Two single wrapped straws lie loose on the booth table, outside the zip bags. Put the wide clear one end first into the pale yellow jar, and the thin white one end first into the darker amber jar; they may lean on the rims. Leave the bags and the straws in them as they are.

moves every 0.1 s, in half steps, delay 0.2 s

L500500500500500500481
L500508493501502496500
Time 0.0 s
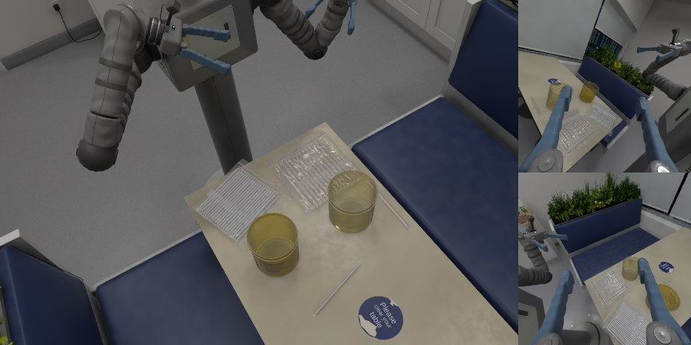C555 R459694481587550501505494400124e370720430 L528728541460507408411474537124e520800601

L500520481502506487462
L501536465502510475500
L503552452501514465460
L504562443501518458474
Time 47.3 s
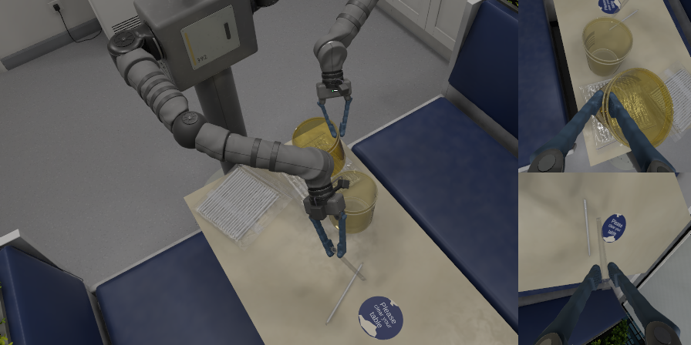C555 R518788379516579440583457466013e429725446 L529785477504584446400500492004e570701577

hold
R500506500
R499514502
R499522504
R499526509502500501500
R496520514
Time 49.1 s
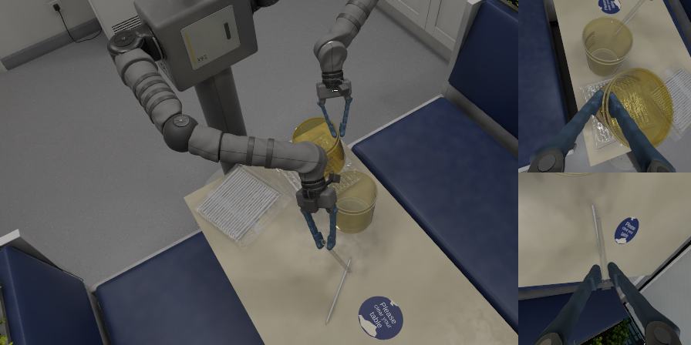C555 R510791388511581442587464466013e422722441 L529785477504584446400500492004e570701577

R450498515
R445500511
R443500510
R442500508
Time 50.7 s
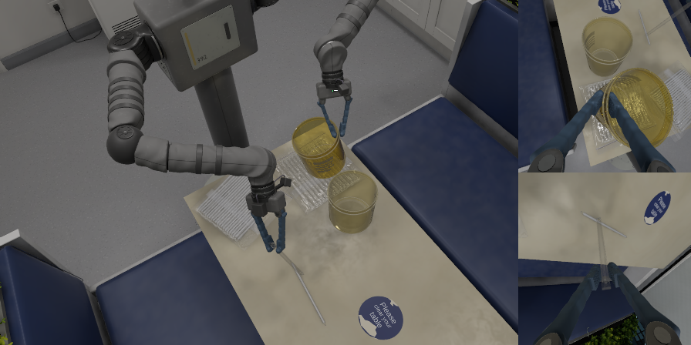C555 R475790386508582443588467465013e389716431 L529785477504584446400500492004e570701577

R475500484
R487496491
R498490499
R508482505
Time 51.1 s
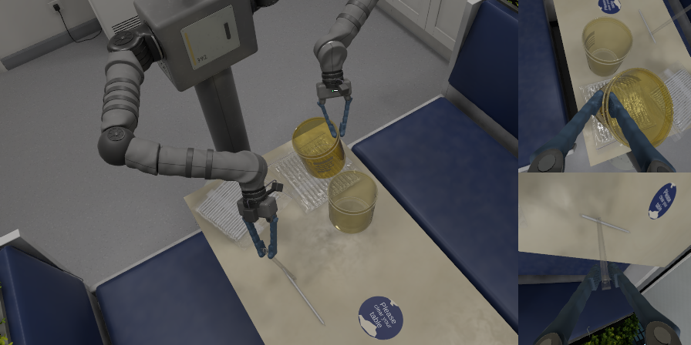C555 R470790383509582443588467466013e384716430 L529785477504584446400500492004e570701577

R509476508
R507474507
R505476503
hold
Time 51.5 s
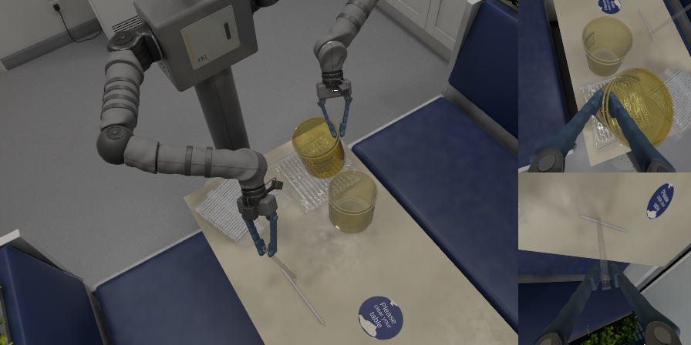C555 R472787384509582443588467466013e385714430 L529785477504584446400500492004e570701577

R502492501
hold
hold
hold
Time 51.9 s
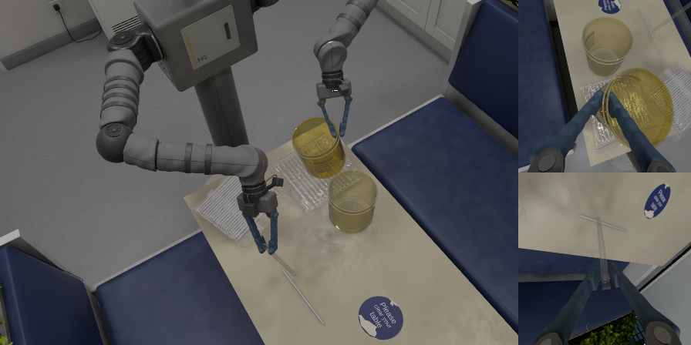C555 R472785384509582443588467466013e385713430 L529785477504584446400500492004e570701577

R503488502
R510474507
R522450514
R532430524500498500500
R543412536501494496500
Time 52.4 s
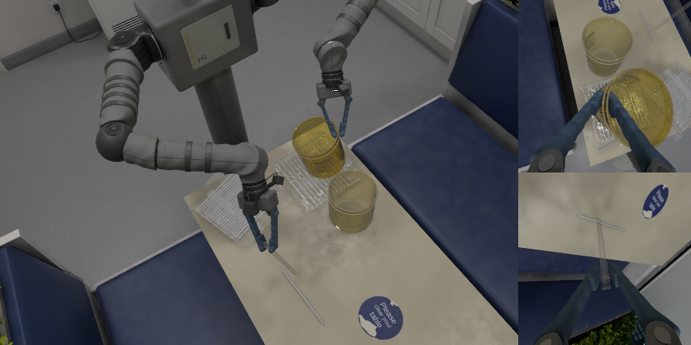C555 R473782385509582443588467466013e386711431 L529785477504584446400500492004e570701577

R552402544498486492500
R560400551499480487497
R565402557497476486500e501468506
R571408563499472487500
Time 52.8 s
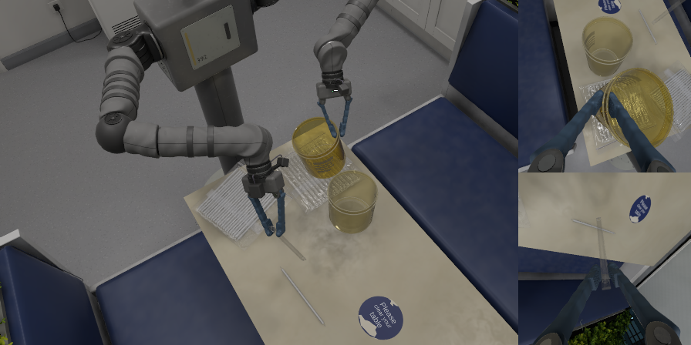C555 R481767391516581443589463472013e388703432 L529785477504584446400500492004e570701577

R574416570497470491500
R578424575497470493500
R583434578496470495500
R587448583498468499500
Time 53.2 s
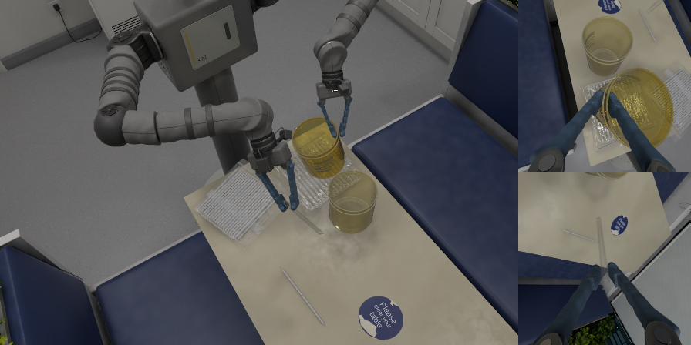C555 R493752402529579446590458487013e391698433 L529785477504584446400500492004e570701577

R593460585498468503500
R595482584499466509500
R599504579500466514500
R587522564501470517500
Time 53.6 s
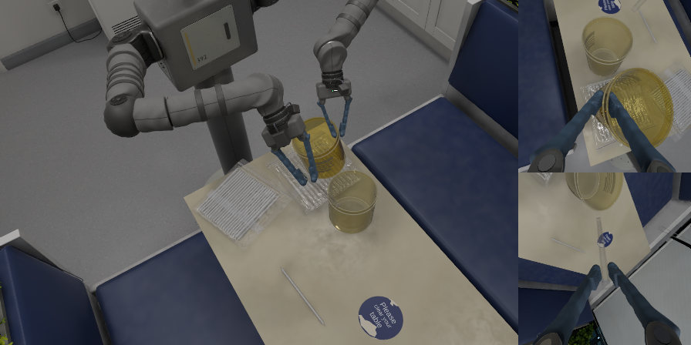C555 R508745416537579451591459503013e401694436 L529785477504584446400500492004e570701577

R571530549502476518500
R543526529501484513500
hold
R507506504501496503497
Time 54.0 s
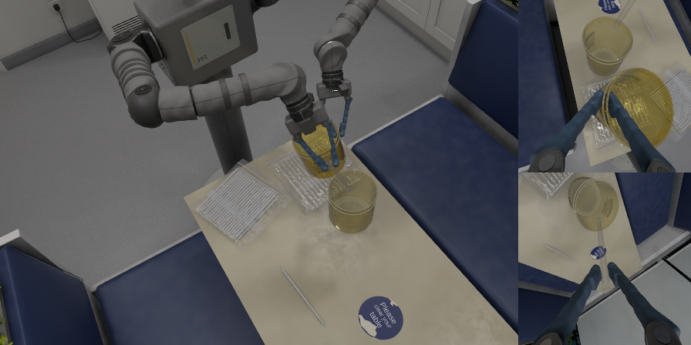C555 R520749425536583457593468517013e414694441 L529785477504584446400500492004e570701577

hold
hold
hold
R500500500
hold
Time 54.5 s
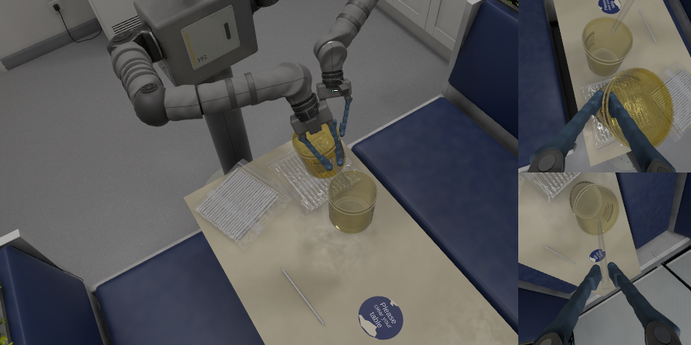C555 R521750425536583458593469518013e415694441 L529785477504584446400500492004e570701577

hold
R502532494500490500500e493530488
R506566487500480500500
R509602479500468500500
R511622476500460500500
R514634476500454500500
R514638476500454500500
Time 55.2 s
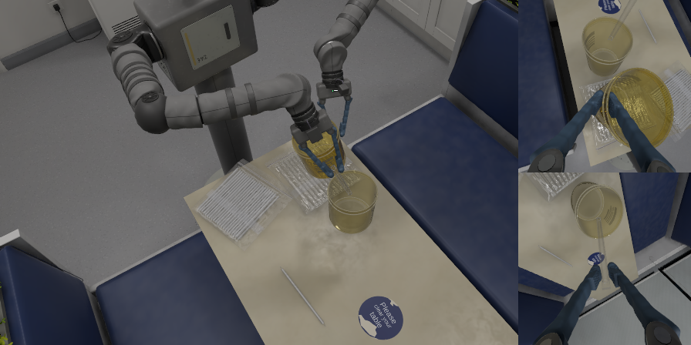C555 R522761423540584462591470529013e413704438 L529785477504584446400500492004e570701577

R512622482500464500500
R507600490500474500500
R505572496
R503550499
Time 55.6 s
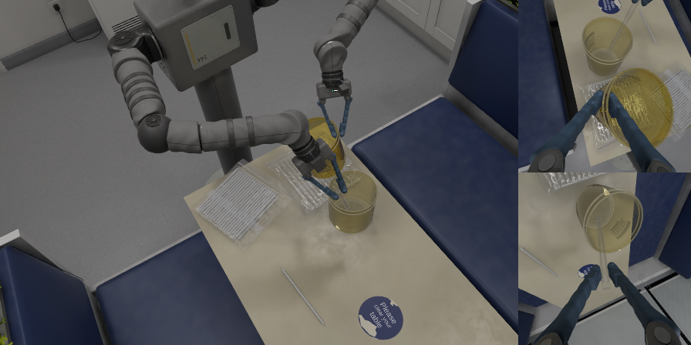C555 R524782419547584473582470549013e410718436 L529785477504584446400500492004e570701577

R502528501
hold
hold
hold
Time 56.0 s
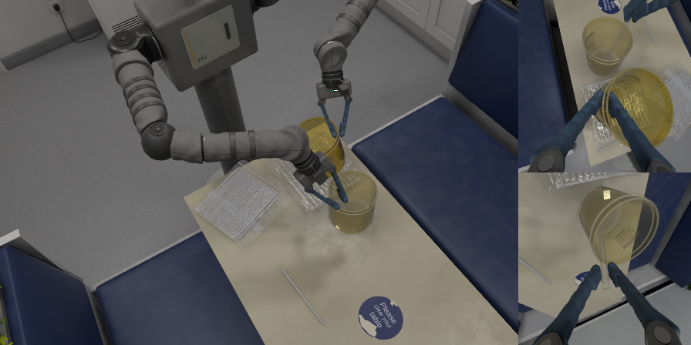C555 R525790419548584475579470553013e411722436 L529785477504584446400500492004e570701577

R498502499500500500521
hold
hold
R500500500
hold
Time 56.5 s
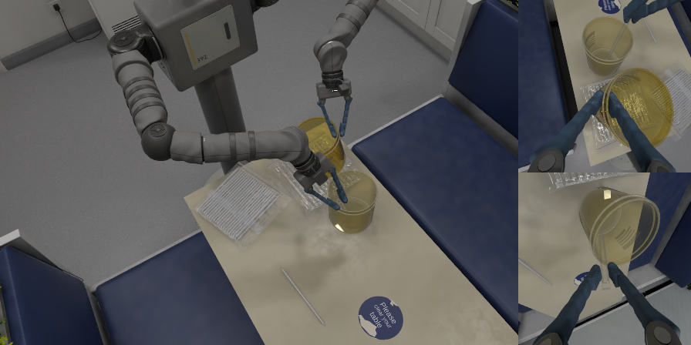C555 R525790419549584475579470553013e410722436 L529785477504584446400500492004e570701577

hold
hold
R496490502
R491478506
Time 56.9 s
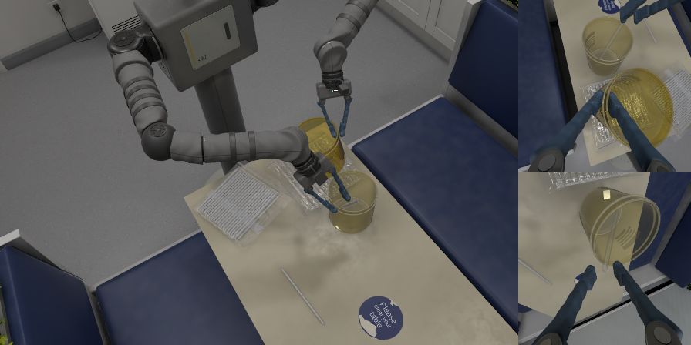C555 R525790419548584475579470553034e410722436 L529785477504584446400500492004e570701577

R482460510
R475444512
R468428515e464462489
R465420517
